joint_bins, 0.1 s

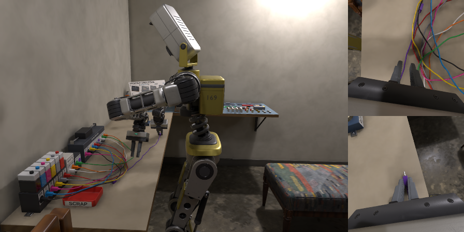R joints 57 79 -110 126 -146 84 -22, 226 -427 22, -1 -53 -85, -100 2 0, 11. L joints 74 -2 -111 95 -109 97 0, 309 10 51, 9 42 -91, 98 -22 0, 21. Torso joints 453. Base. Camera 44 1190 579, 5 -96 -26, -100 -6 1

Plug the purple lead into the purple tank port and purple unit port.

133 135 133 130 134 130 118 0 128 128 128 128 128 128 128 48 128 128 128 128
